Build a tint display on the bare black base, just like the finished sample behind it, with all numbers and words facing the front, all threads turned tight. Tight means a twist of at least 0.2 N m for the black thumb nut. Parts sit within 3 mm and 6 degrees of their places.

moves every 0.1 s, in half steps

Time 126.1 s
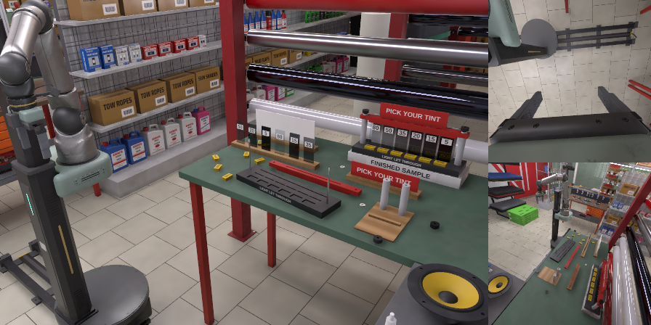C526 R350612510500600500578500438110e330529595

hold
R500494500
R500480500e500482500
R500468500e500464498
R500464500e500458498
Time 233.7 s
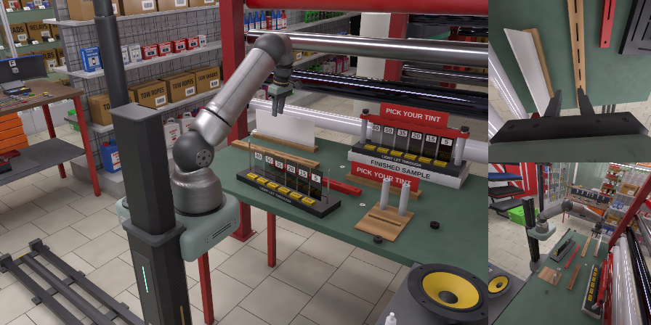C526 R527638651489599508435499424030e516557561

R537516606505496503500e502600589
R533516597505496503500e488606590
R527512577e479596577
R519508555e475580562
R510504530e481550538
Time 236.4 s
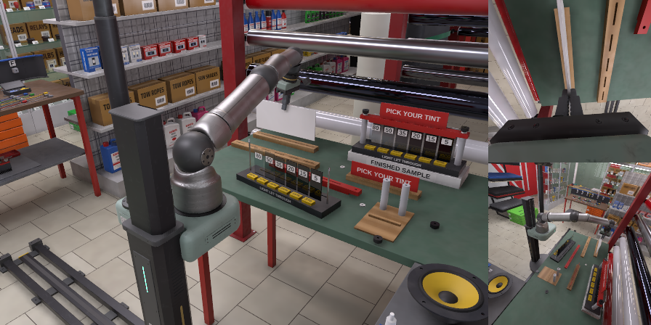C526 R537638673486599510437500422004e511585584

R500436441500502500500
R501454413500504500500e536392402
R499474390
R497492377498504499500
R496504376
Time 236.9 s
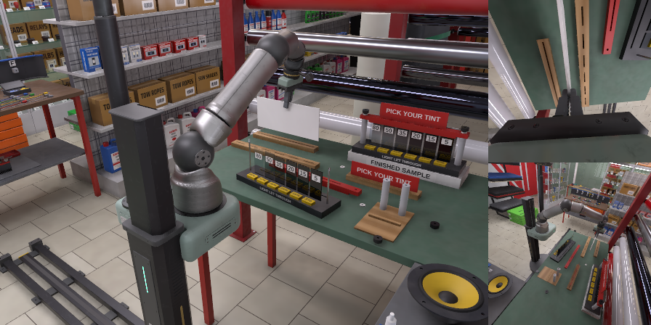C526 R537630646488599511435500424003e518557558

R496512376497504501500
R497514375497506501500e490440404
R497514375497506501500
R498514376497504501500
R497514377498504499500
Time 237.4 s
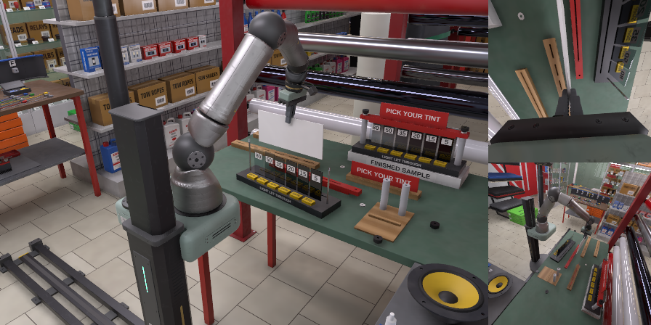C526 R536634612489599510431500427003e513539532

R498514376498504499500e460456425
R497514375497504501500e460464429
R497518377497504501500e456468439
R496522386
R498524399497502501500
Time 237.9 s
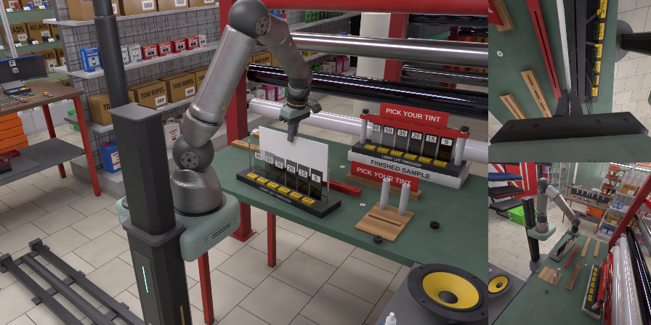C526 R535640579489599510429499430003e501529514

R500526433
R500526469
R501518491500500500500
hold
R500500500
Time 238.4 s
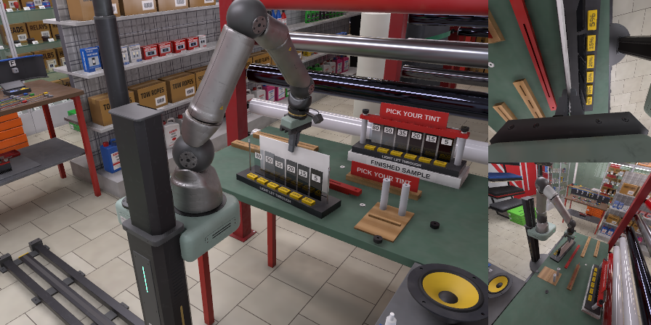C526 R535644573489599509429499430003e500528511

hold
hold
hold
R501508498
R501516498
R499512502
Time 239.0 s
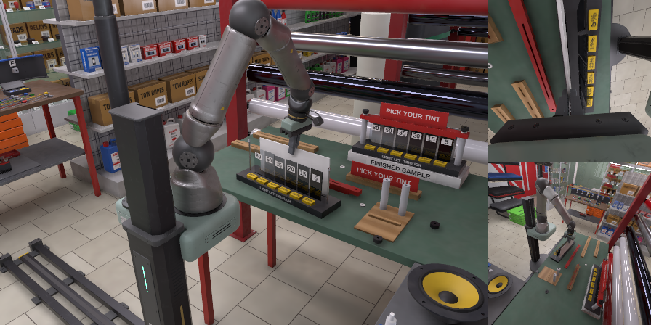C526 R535647573489599509429499430004e501529512

R494506506
R498510503502500501500
R504516498505500503500
R505518496505500503500
R502516497
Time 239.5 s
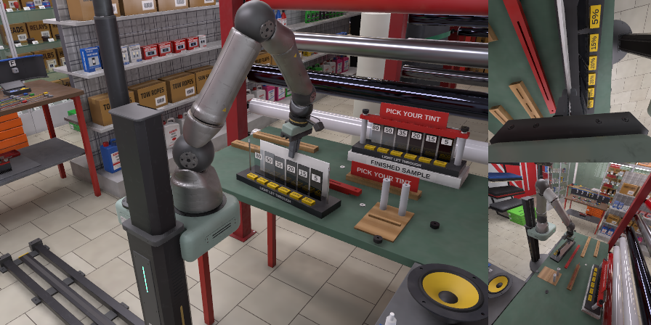C526 R535650572487599511428499430004e505531511

R500510500
hold
hold
R500504500500500500515
hold
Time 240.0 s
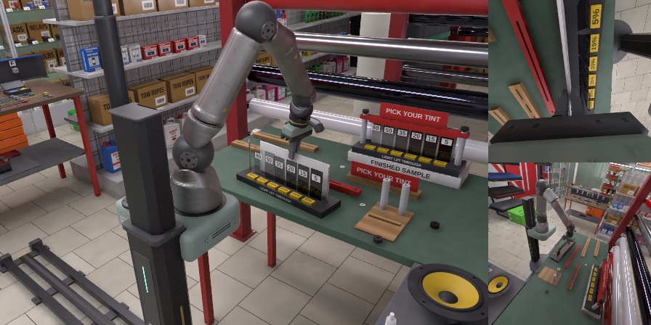C526 R535651572487599511428498430018e506531511

hold
hold
hold
hold
R502478501e489494491
R503456499500500500524e474486486
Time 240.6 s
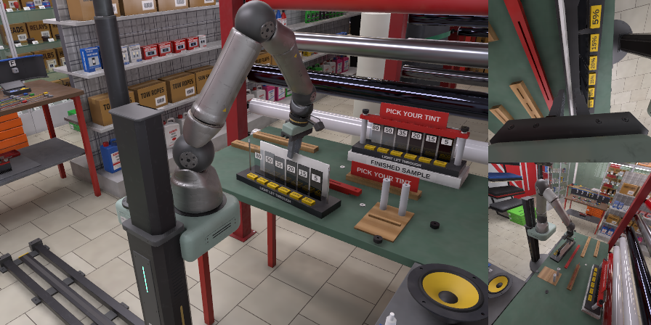C526 R536648572487599511428499430019e505531511

R515442491
R535440479498498499500
R564456463498496496500
R591478446496494495500
R606502437494494494500e548526473
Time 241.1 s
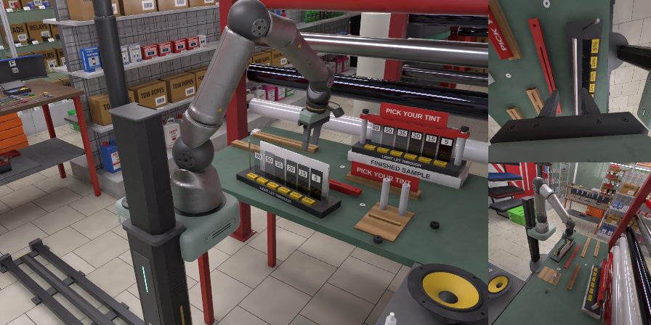C526 R549637565490599509430499428043e501529506

R613516434494494494500e559534471
R614522433495494492500e561538475
R613526434494494491500e559540478
R611528433494492491500e560544481
R611528433494492491500e558548483
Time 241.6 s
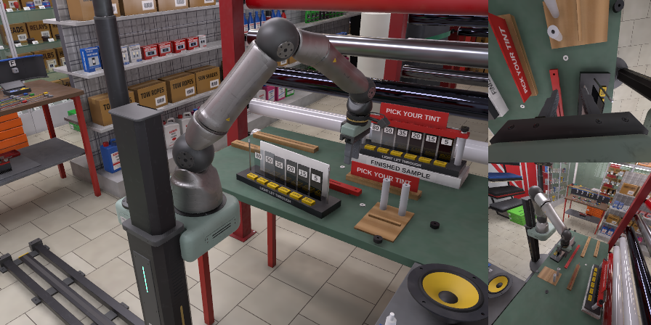C526 R580643546495600503435500424043e518540499

R610526435495494492500e557550482
R604524441496496495500e553552484
R581518454496498495500e541542491
R552512471498498496500e525528494
R525504487e511514498
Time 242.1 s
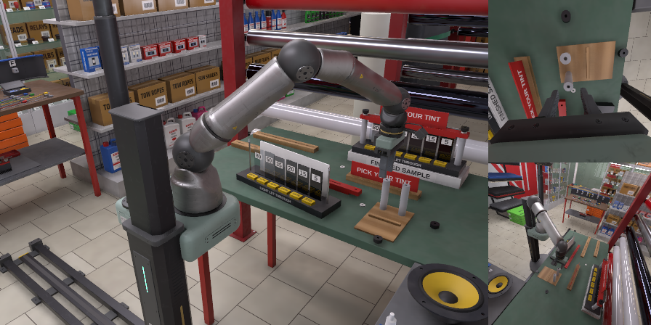C526 R603648532499600500438500422043e530552496

R507502497
hold
hold
hold
hold
R502512501
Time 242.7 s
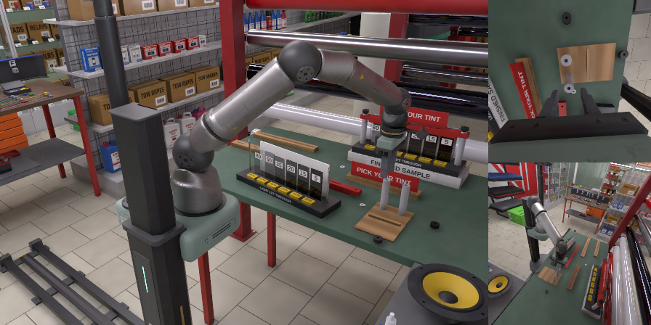C526 R604649532500600500438500422043e530552496

R504526500
R504540500
R502546501
R502544501
R500532500
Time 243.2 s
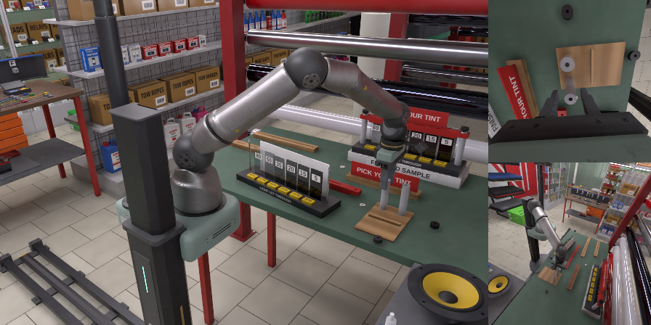C526 R605660532500600500438500422043e534557496

R500518500
hold
hold
R498500499500500500460
R500500500500500500460
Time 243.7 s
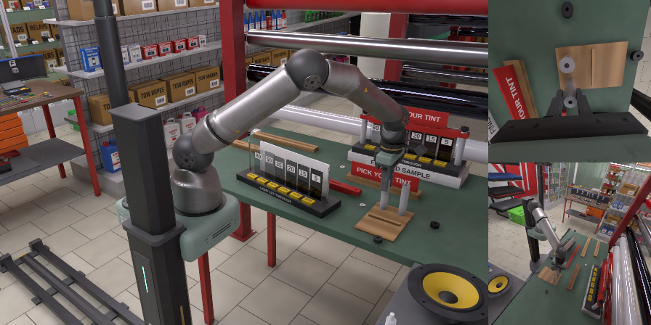C526 R605661532500600500438500422025e535558496

R500500500500500500476
hold
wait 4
R500480500
R500458500e485484493
R492432505e475470494
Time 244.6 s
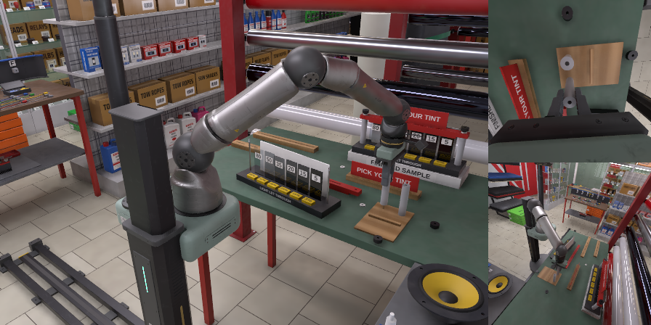C526 R605657532500600500438500422022e533556496

R481414512500502500500e464456501
R457410527e449444510
R433416543500502500500e438438515
R412432556500504500500e432438521
R401450563
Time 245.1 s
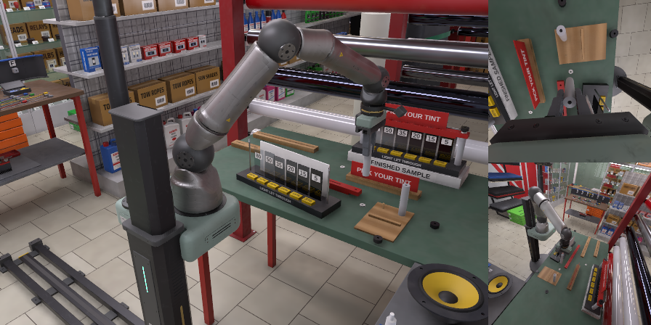C526 R588634543501600500436500423022e519541499

R393466567499504502500
R390472568
R389476569502504501500e431460527
R389476569502504501500e432464525
R389476569502504501500e431468530
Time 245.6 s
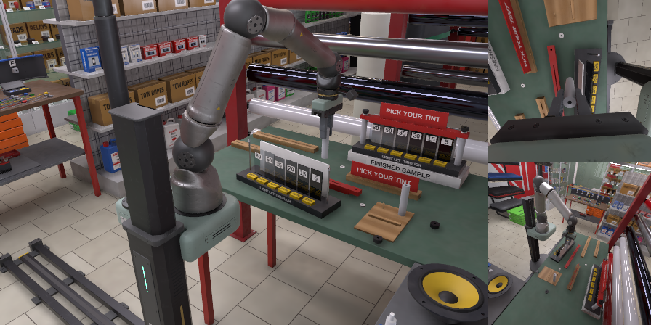C526 R558626561500600500433500426022e499528507

R388476571500504500500e430472531
R389476570499504502500
R390476568501504503500
R389476569502504501500
R389476569500504500500
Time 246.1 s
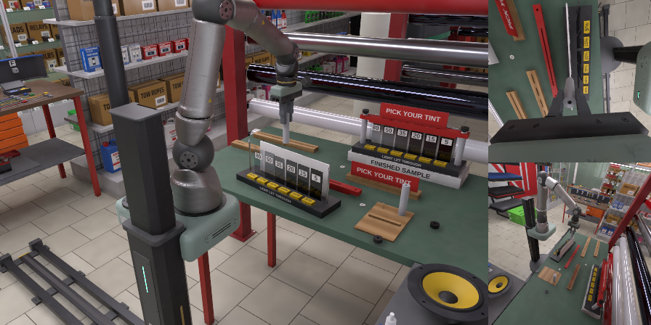C526 R527620580500600500430500428022e479522515

R389478570500504500500
R393484567502504501500
R397496565
R409510558499502502500e523506512
R442524539
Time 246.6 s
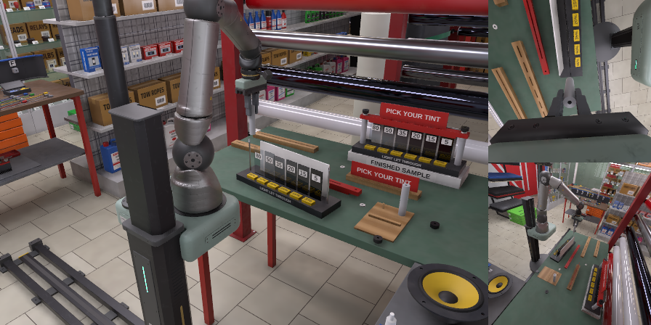C526 R500619598500600499428500430022e474521520

R476530515
R492522505
hold
hold
R503500499
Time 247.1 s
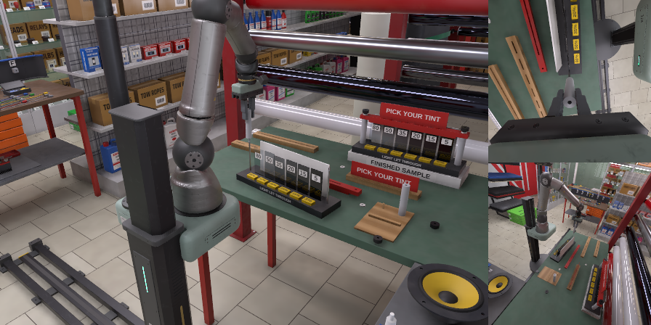C526 R498623599500600500428500430022e478522521

hold
hold
R503502499
R503506499
R502510501
R500512500
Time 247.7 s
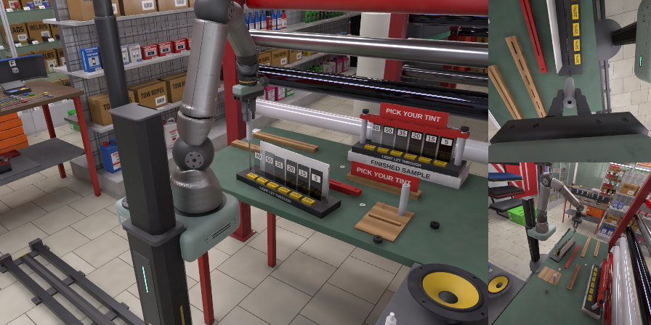C526 R499625599499600500428499430022e480522522

R500508500
hold
hold
R500518500
R500538500
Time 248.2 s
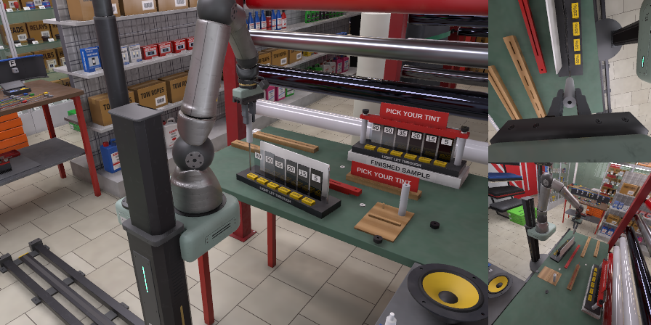C526 R499628599500600500428500430022e482523522

R500560500
R500576500
R502584501e558526535
R502582501e555528537
R502570501e544526535
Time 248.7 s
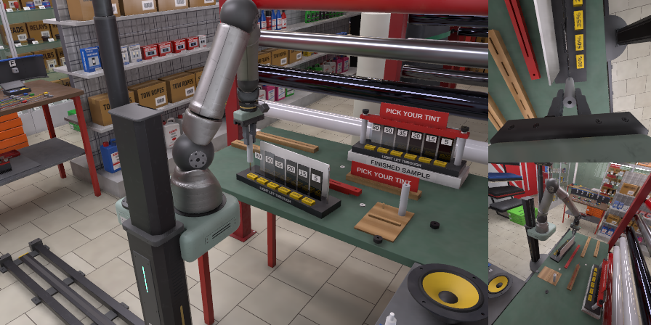C526 R498649599500600500428499430022e495529531

R502556501e531522529
R502538501e519514522
R502522501e510508514
R502508501e504504505
Re503502499
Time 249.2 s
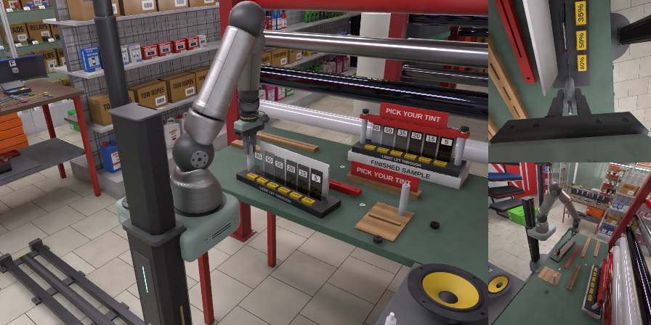C526 R498657599500600500428500430022e500533536

hold
hold
R502500501500500500515
hold
hold
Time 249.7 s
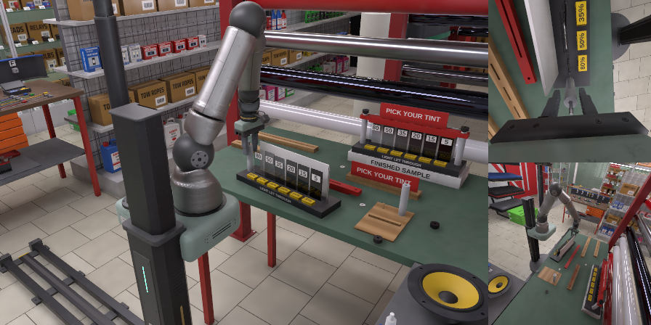C526 R499657599500600500428500430037e500533536

hold
hold
hold
hold
hold
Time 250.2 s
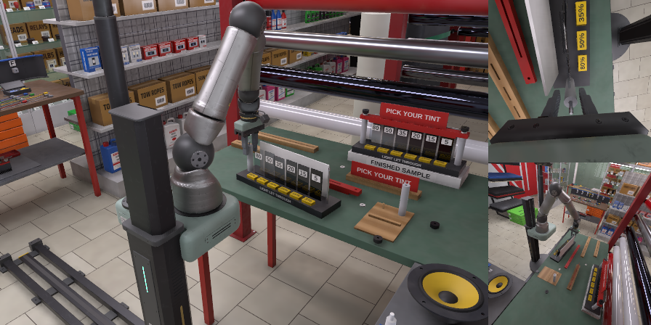C526 R499657599500600500428500430037e500533536

R500480500
R501456498
R501436498
R504430498500500500506
R525446483e474480460
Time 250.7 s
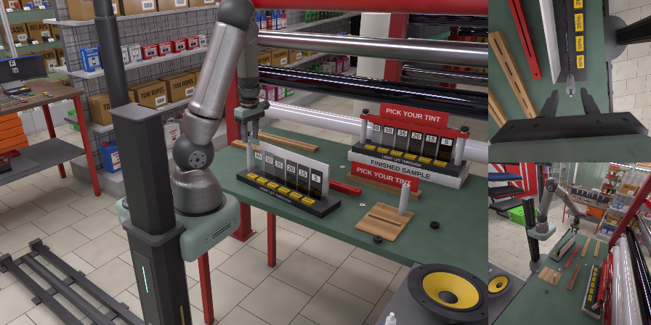C526 R499644599500600500428500430043e493528529

R553470465e490488460
R583488448500498500500e501494461
R600496436500496500500e510498459
R609500429e519502460
R609504429500498500500e526506462
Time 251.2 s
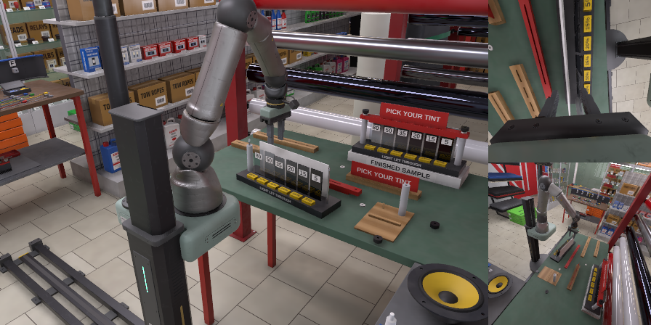C526 R522640584499600500430500429043e494526518

R608506431500496500500e533510464
R609506429498496499500e537516464
R609506429498496499500e540518464
R606506430500496500500e542522463
R609506429500496500500e545524462
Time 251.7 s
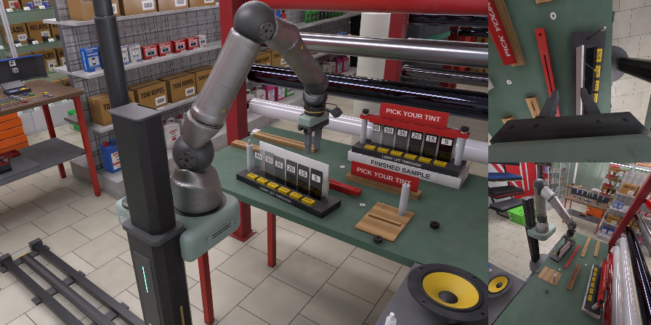C526 R551642565499600500432500426043e505531507

R609506429499496497500e547530463
R608506431499496497500e548532462
R606506430500496500500e549538465
R609506429500496500500e550542466
R609506429e551546468
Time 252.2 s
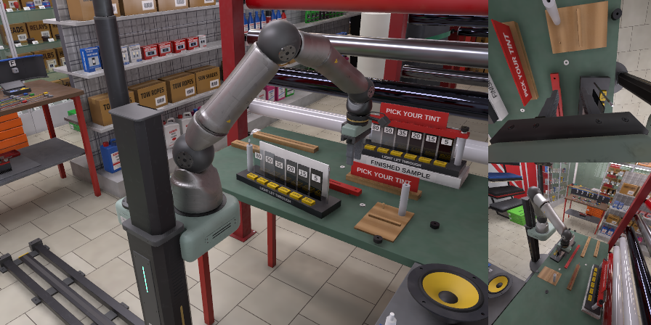C526 R584643543499600500435500424043e518541497

R608506431499496497500e552550471
R608508431e552556474
R605512432500498500500e553560479
R597516436500498500500e552562486
R574520455e540552492
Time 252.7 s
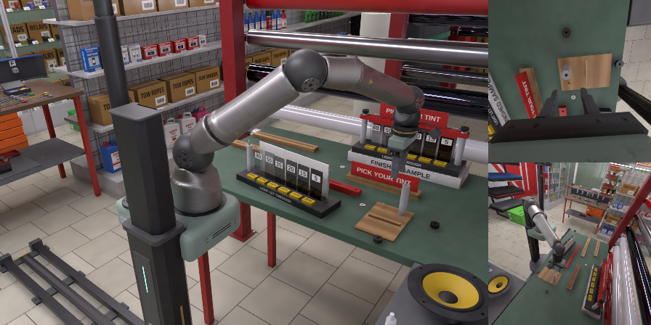C526 R612647525499600500437500422043e533557491

R543520473
R519512488
hold
hold
hold
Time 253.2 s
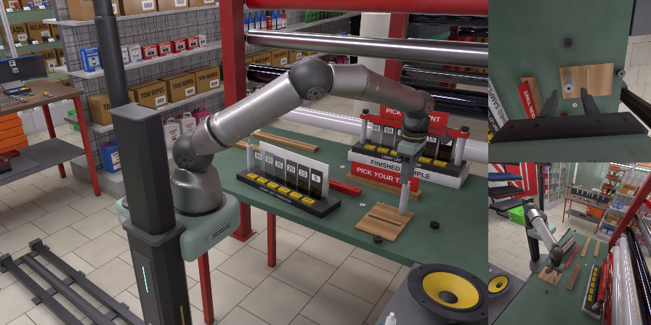C526 R616649522500600500437500422043e536562490

hold
hold
hold
R501500503
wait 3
R500512500
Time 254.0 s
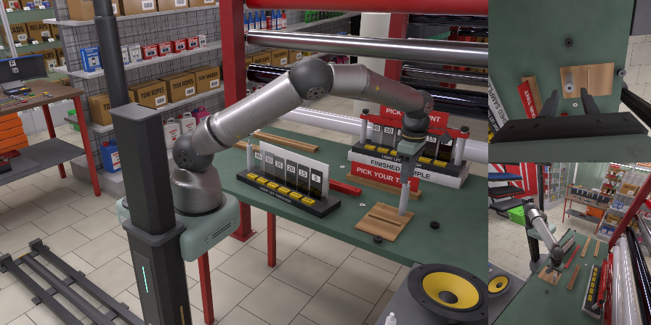C526 R616649523500600500437500422043e536561490

R503526499
R503540499
R503546499
R500542500
R500532500
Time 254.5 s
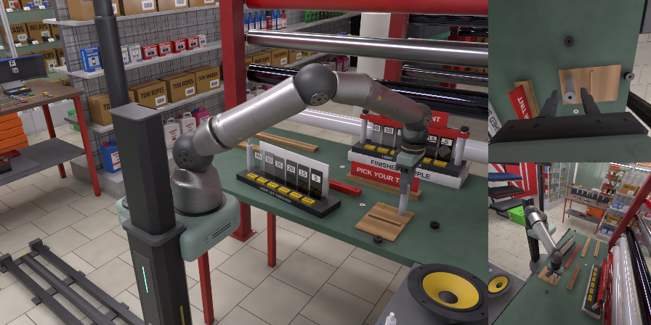C526 R616659523499600500437500422043e539566491

R500518500
hold
hold
R500500500500498500460
R500500500500498500460
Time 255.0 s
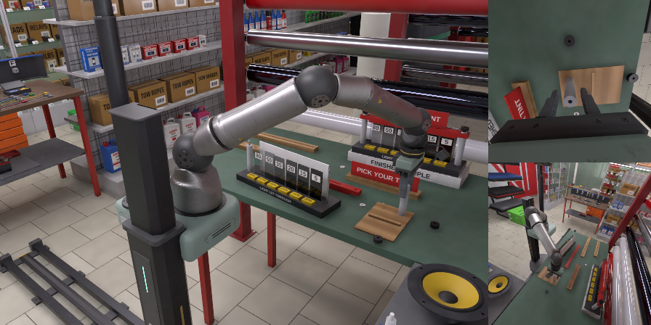C526 R616661523500600500438500422031e540567491

R500500500500500500469
hold
hold
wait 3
R500482500e496496495
R498462499e489486495
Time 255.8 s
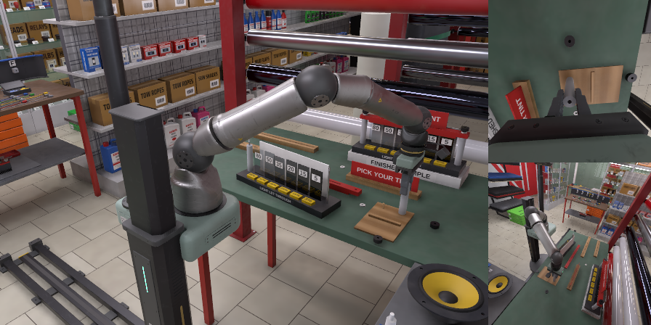C526 R616660523500600500438500422022e540566490

R494436501e479470499
R486418503500502500500e471458501
R462406507500504500500e456440498
R439406514500506500500e440426497
R418414517500506500500e426420500
